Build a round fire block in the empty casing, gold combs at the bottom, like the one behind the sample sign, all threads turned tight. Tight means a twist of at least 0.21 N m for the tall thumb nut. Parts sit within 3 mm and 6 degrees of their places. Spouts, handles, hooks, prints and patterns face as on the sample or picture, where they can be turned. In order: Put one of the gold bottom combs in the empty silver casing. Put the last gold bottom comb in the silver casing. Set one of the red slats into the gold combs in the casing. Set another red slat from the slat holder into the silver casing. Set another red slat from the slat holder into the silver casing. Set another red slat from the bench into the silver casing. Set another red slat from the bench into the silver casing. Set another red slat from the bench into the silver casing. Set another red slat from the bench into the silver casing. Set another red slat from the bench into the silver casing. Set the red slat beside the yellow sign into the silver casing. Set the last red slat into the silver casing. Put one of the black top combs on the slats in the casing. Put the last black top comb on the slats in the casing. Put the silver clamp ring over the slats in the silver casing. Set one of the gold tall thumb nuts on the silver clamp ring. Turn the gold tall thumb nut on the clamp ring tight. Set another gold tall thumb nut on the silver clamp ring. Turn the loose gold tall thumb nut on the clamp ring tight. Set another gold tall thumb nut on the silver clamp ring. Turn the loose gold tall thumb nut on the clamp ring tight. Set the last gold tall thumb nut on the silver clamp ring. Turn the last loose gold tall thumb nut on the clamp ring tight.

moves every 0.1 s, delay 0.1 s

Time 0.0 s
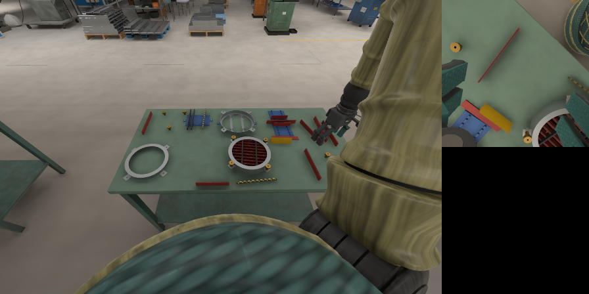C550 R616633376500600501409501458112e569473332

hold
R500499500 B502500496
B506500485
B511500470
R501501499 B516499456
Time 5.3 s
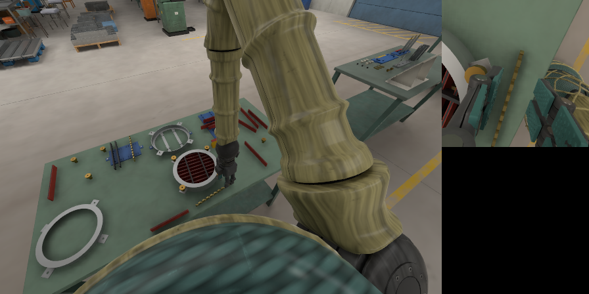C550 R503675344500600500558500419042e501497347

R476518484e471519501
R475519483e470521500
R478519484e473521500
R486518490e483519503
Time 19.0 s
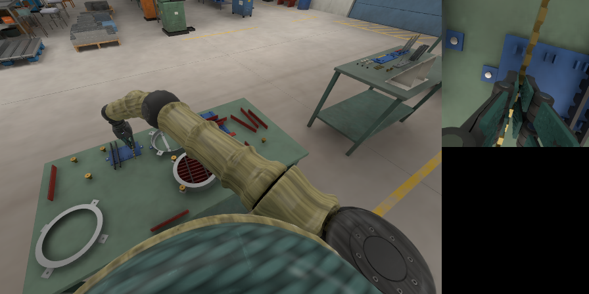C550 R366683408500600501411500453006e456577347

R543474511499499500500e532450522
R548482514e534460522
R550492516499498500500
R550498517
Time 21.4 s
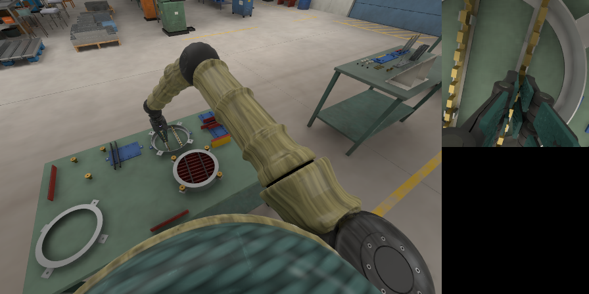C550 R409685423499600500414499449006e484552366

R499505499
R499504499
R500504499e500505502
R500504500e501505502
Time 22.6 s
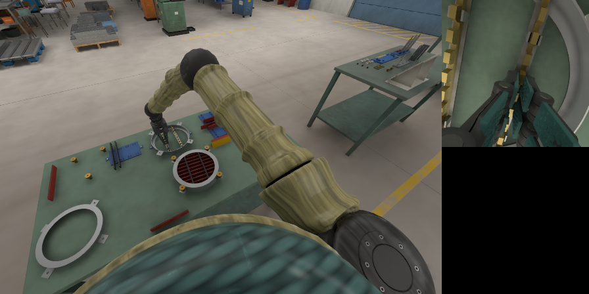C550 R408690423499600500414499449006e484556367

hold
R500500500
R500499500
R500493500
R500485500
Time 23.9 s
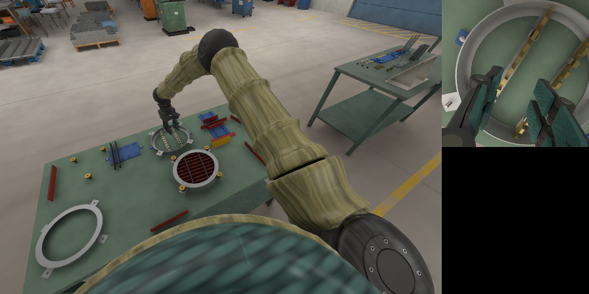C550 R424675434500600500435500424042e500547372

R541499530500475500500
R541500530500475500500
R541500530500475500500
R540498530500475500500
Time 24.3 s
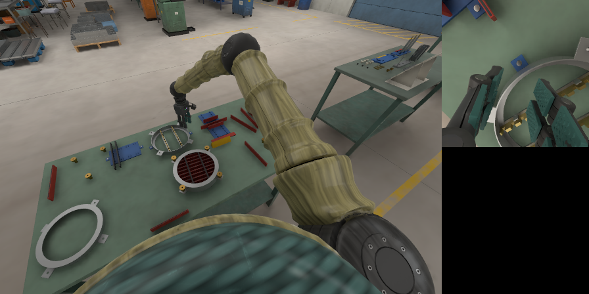C550 R445674450500600500473500404042e519552380

R541498530500475500500e532515509
R541499530501475500500e530515508
R541499530501475500500e526515507
R540499529500475500500e524516505
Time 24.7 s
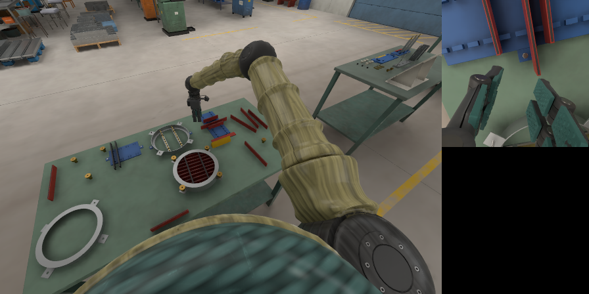C550 R460673462500600500507500400042e529557383

R539499529500476500500e521517504
R535499526501478500500e518515503
R526499519501483500500
R517498513501490500500
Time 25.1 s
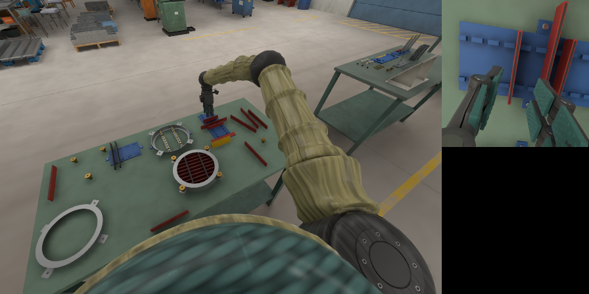C550 R477673475499600500542500409042e538564385

R507499506500495500500
hold
hold
hold
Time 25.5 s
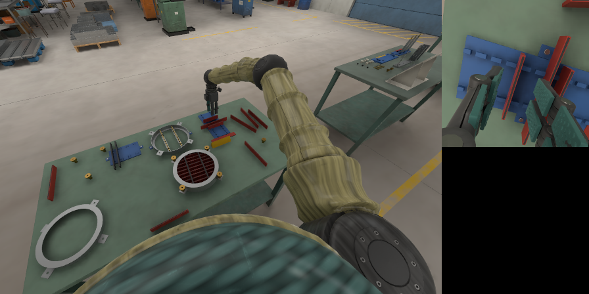C550 R482673479499600500551500414042e540567385

R500499499
hold
R497504498501500499480
R493512495
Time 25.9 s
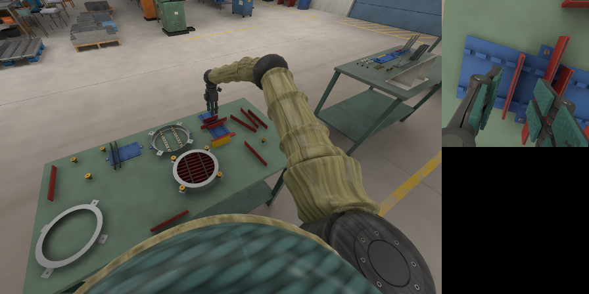C550 R482673479499600501551501414042e540566385

R490518494
R491522495
R495521497
R499516498
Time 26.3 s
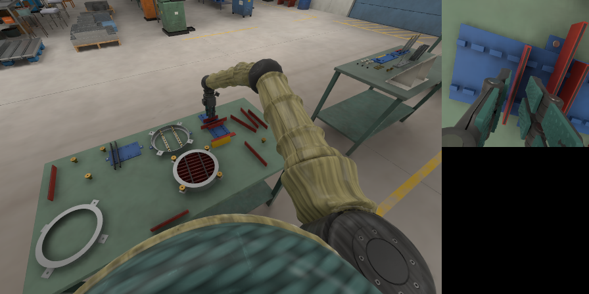C550 R478683477500600501551501414022e536571385

R500509499
hold
hold
R500499500500500500478
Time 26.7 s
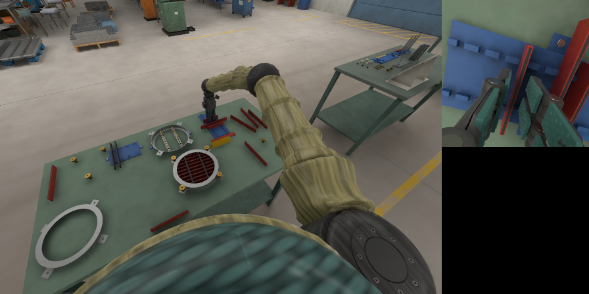C550 R478685476500600501551501414022e536573385

hold
hold
hold
hold
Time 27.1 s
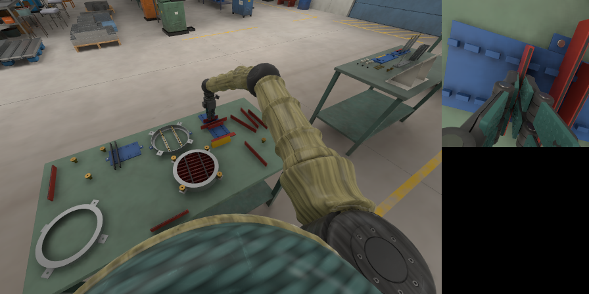C550 R478685476500600501551501414005e536573385

hold
hold
hold
R499498499
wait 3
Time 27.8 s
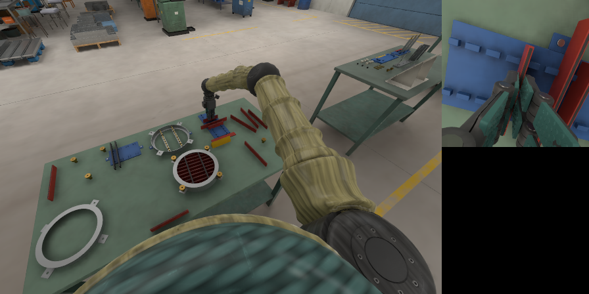C550 R478685476500600501551501414005e536573385

R499494499
R497487498
R490481493
R481478488
R471474483e494479498
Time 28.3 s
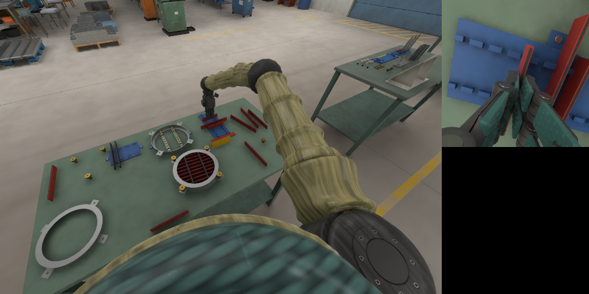C550 R476680475500600501551501414005e536569385

R465474480
R460482481
R456490483
R452497484
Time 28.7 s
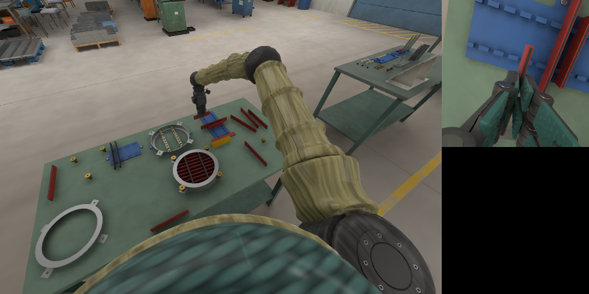C550 R459670466500600501551501414005e527559383

R452499485
R453500485e467508495
R453500485e468510494
R452499485e465509492
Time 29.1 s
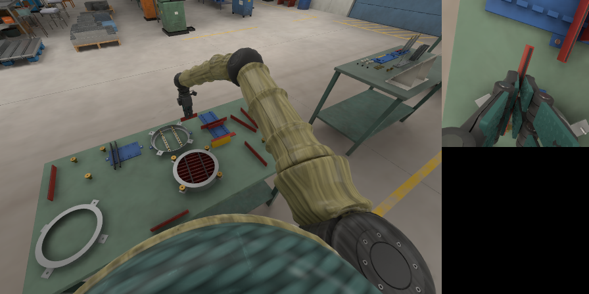C550 R439670459500600501551500414005e513563380

R452500485e465510490
R453500485e466514490
R454500486
R458503487
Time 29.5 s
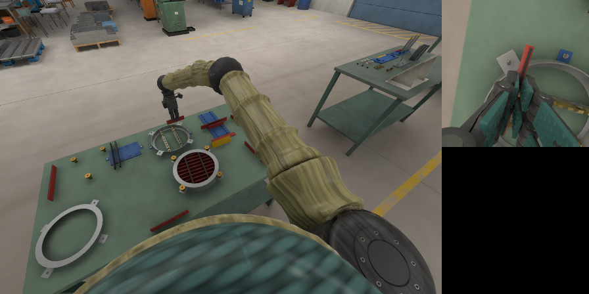C550 R420670453500600501551500414005e501566376

R464508488
R477513493
R491515497
R499509500
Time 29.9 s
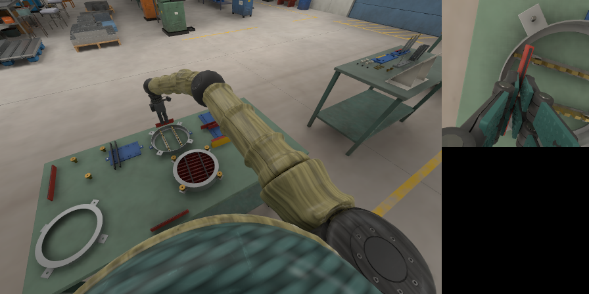C550 R405674449501600501551500414005e488576371

hold
hold
hold
hold
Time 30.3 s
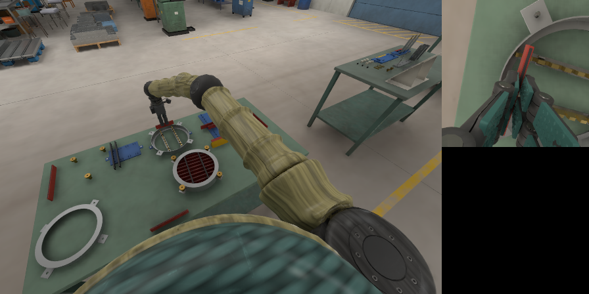C550 R405675448500600501551501414005e487576371

R500502500
R500504500499500499500
R499505500
R499505500499501499500
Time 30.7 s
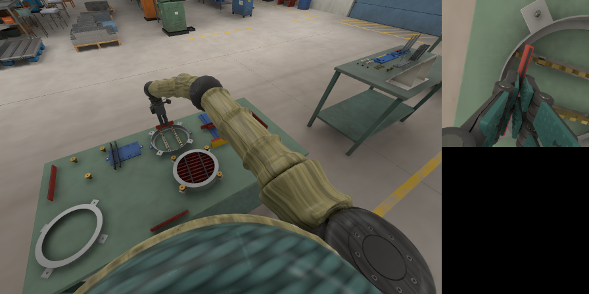C550 R405676448501600500551500414005e486578370

R500506500
R500506500
R499504501
R499504500
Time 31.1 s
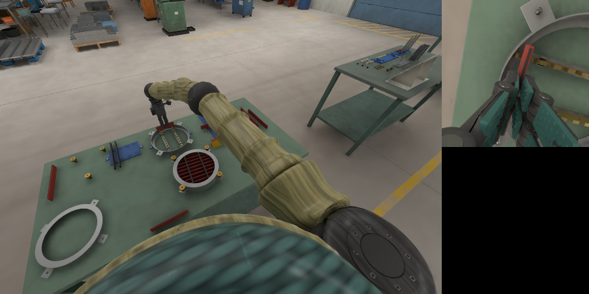C550 R405679449501600499550498413005e484582369

R499505500
R500505501
R500506501
R500505500
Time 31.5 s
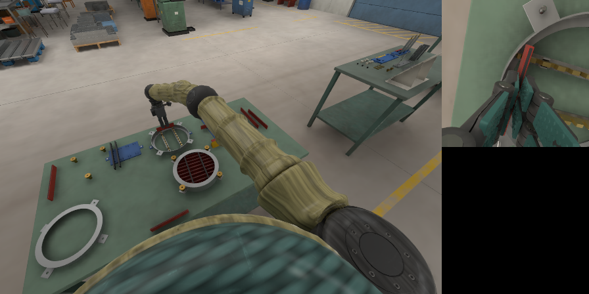C550 R404681449501600499550499413005e483585368

R500505500
R500504500
hold
R500501500
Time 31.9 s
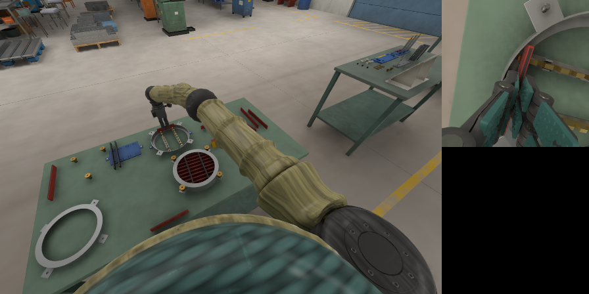C550 R404683449501600499550499413005e483587367

hold
hold
R499500499500500500510
R499500499500500500504
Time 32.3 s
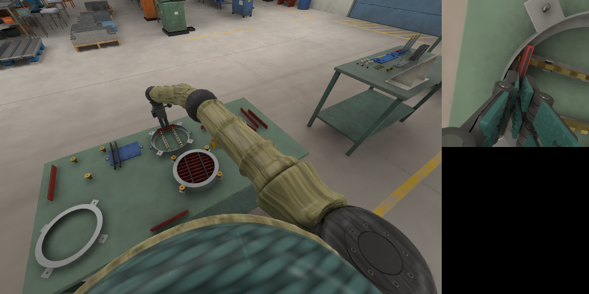C550 R404684449501600499550499414005e482587367

R500499500
R500493500
R501485500
R508478501
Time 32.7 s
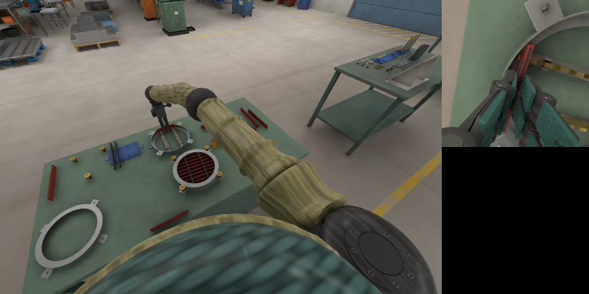C550 R404681449501600499550499414010e483584368

R517476502500500500532
R533484504
R547494506e546471520
R553499507
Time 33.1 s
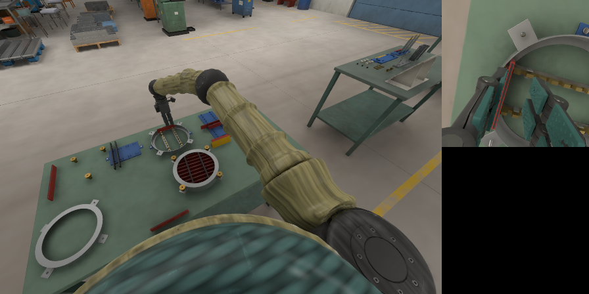C550 R415674451502600500550499414042e492573373

R553499507500500501500
R551498506
R552498506
R551498506499499500500
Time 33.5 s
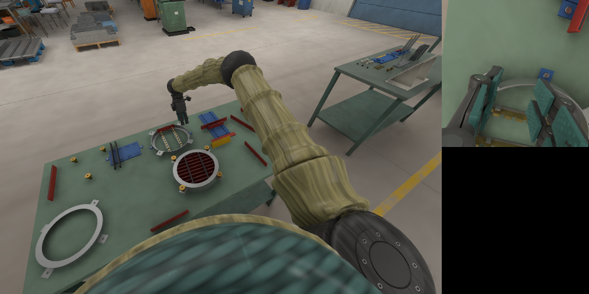C550 R438674454501600500550500414042e513562380

R552498507e543488506
R552499506500500500500e542489505
R551498506e541490503
R551498506
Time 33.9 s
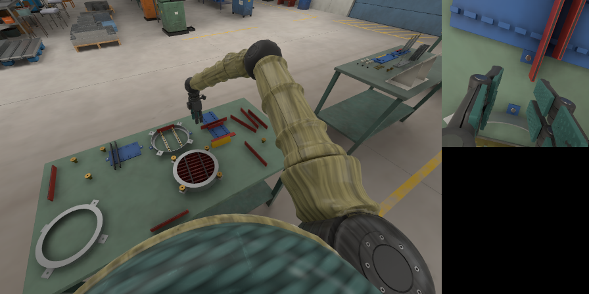C550 R463674458500600500551500414042e536555383

R552498507
R550499506500500500500
R545499505
R534499504
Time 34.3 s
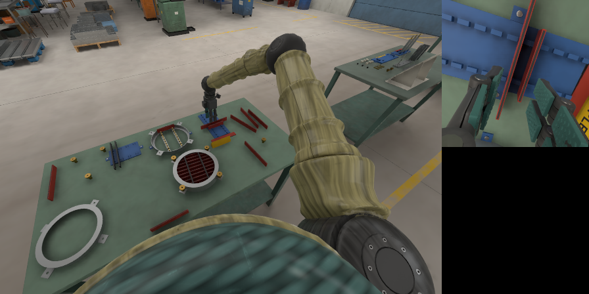C550 R485673461500600500551501414042e552551383

R522499503
R510499501500500500500
hold
hold
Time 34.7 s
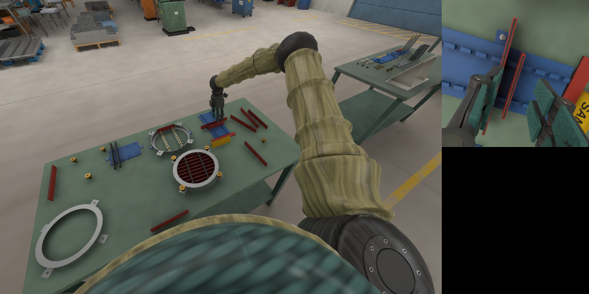C550 R492673462499600500551501414042e556551383

hold
R494508497500500500471e497507502
R490517495e493512503
R491522495500500499500e490513503
R494522496
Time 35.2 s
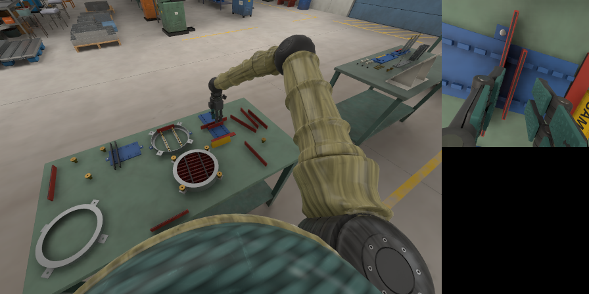C550 R489677461499600500551500414028e554553384

R497518497
R499513499
R499505500
hold
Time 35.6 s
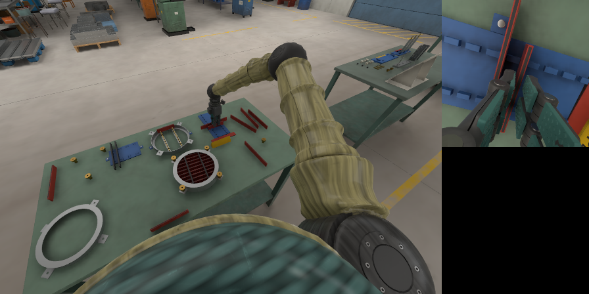C550 R488685460500600500551500414013e551558384

hold
R500499499500500500487
hold
R500500500
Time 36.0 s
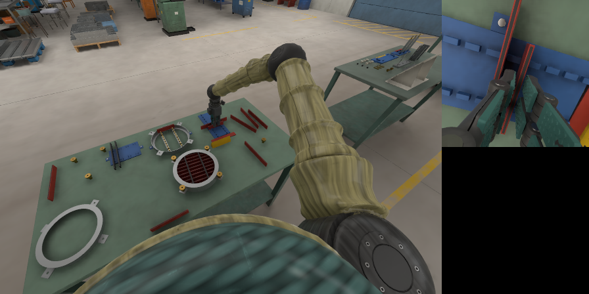C550 R488685460500600500551500414009e551558384

hold
hold
hold
R499493499
R497485497
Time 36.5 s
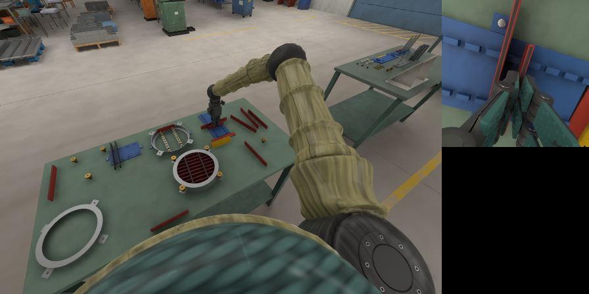C550 R488685460500600500551500414005e551558384

R490477491
R482472484
R474468478
R469468474e493472493
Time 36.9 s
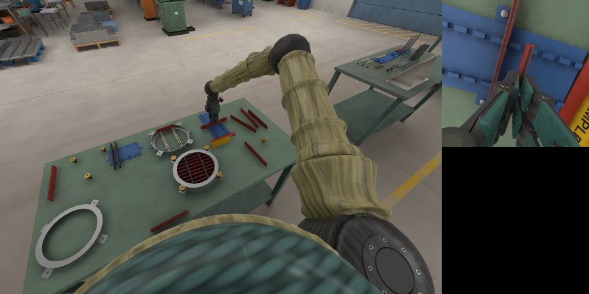C550 R482675455500600501551501414005e550547382

R465477470e489478494
R462488467e482483495
R460496465e477487496
R459499465e475490496
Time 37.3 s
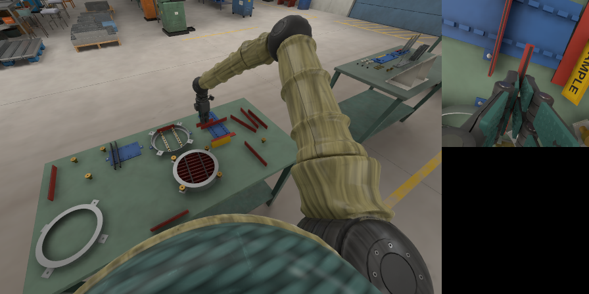C550 R467667441500600501551500414005e543539380

R459499464
R459499465
R459499464
R460499465e471493493
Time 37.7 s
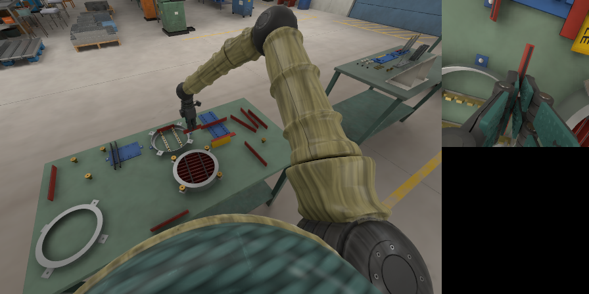C550 R452667427500600500551500414005e533535378

R459500465e471495493
R462502466e470497493
R471510474e474503495
R480519482e479510498
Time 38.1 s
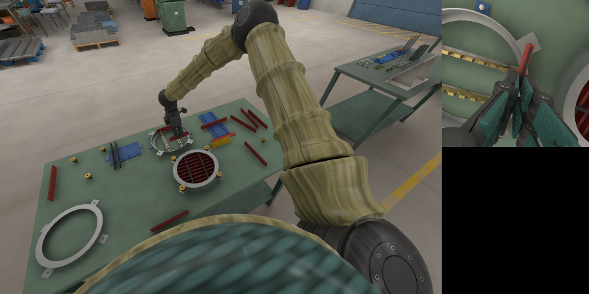C550 R434667412500600500551500414005e519533374

R490522492e487513501
R497519498e494511502
R501511500e499507502
Re499503501
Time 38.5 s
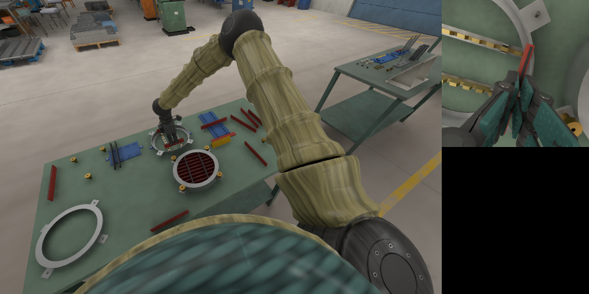C550 R429676407500600500551500414005e512538374

R500499500
hold
hold
R500502500
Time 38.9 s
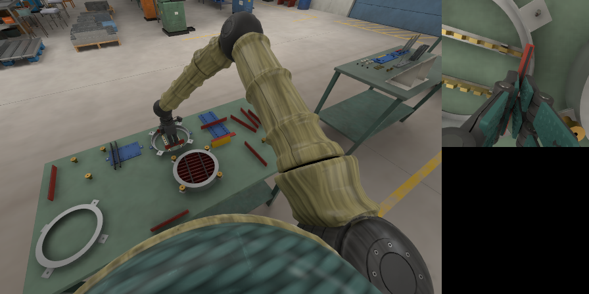C550 R429676407500600500551500414005e512538374

R500504499
R499505499
R499505500
R500505500
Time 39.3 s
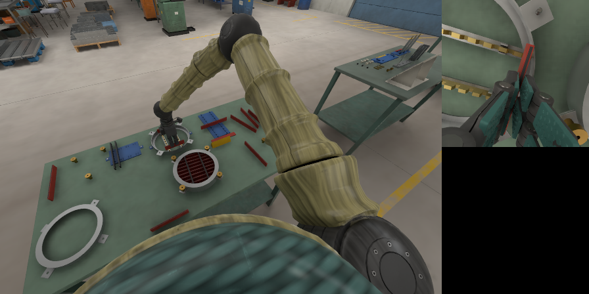C550 R429678407500600500551500414005e512539375

R500504499
R500504499500501500500
R500505498
R500505498
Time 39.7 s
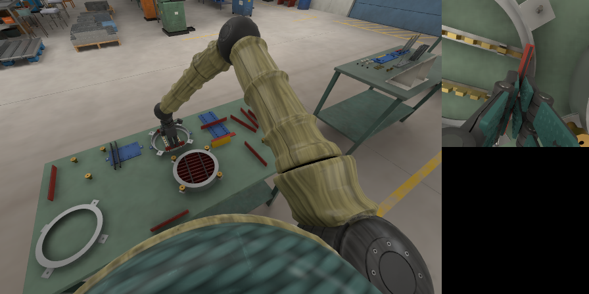C550 R429680407500600500550500413005e511540375

R501504499
R501504499
R500505499
R500505500
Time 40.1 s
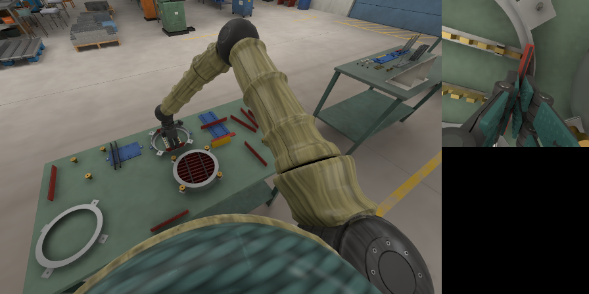C550 R429683406500600500550500414005e510541375

R500504500500500500500
hold
R499501499
hold
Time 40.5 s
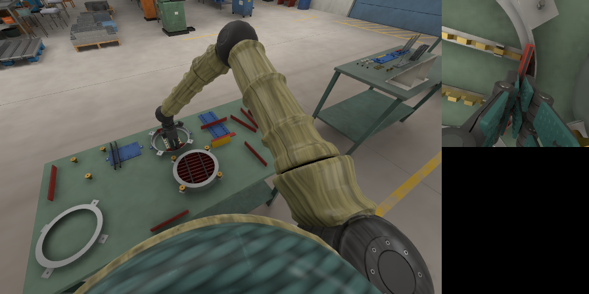C550 R429684406500600500550500414005e510543375

hold
R500500500500500500510
R500500500500500500504
R500499500
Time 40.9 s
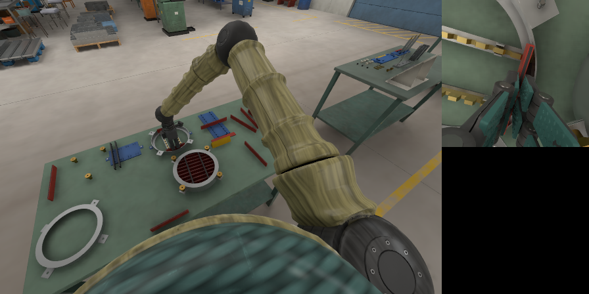C550 R429684406500600500550500414012e510543375

R500493500
R501486500
R504479504e512489500
R510477510500500500532
